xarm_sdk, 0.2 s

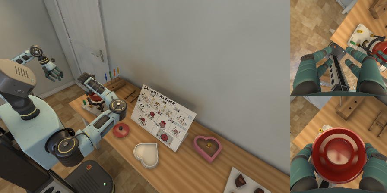R 448 141 185, 36 28 -89, 61 -79 0, 112, tips 18 -68 129, 19 68 129, -19 67 129, -19 -67 130. L 323 419 257, 14 -19 -97, 57 -79 24, 32, tips 19 24 131, 19 -24 131, -19 -24 131, -19 25 131. Base. Camera 49 -607 874, 59 43 -68, 61 -79 4
right.set_servo_cartesian([447.8, 141.5, 184.6, -179.7, -26.9, 37.2])
right.set_gripper_position(850)
right.move_thumb(18.5, -68.0, 129.2)
right.move_index(18.6, 68.2, 129.4)
right.move_middle(-18.6, 67.3, 129.4)
right.move_ring(-18.6, -67.0, 129.6)
left.set_servo_cartesian([322.5, 419.4, 256.6, 166.2, 0.1, 35.8])
left.set_gripper_position(242)
left.move_thumb(19.0, 23.7, 131.0)
left.move_index(18.6, -24.2, 131.1)
left.move_middle(-18.6, -24.1, 131.1)
left.move_ring(-18.6, 24.6, 131.1)
base.move(0.0, 0.0, 0.0)

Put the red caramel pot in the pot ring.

right.set_servo_cartesian([445.8, 142.4, 178.9, -179.4, -27.1, 37.1])
right.set_gripper_position(802)
right.move_thumb(17.4, -50.2, 134.2)
right.move_index(19.6, 42.2, 135.4)
right.move_middle(-17.6, 46.1, 135.5)
right.move_ring(-17.6, -44.1, 135.6)
left.set_servo_cartesian([322.3, 419.1, 256.8, 166.3, 0.0, 35.8])
left.set_gripper_position(239)
left.move_index(18.6, -23.9, 131.4)
left.move_middle(-18.6, -24.5, 131.0)
left.move_ring(-18.6, 24.5, 131.2)
base.move(0.1, -0.3, 0.0)
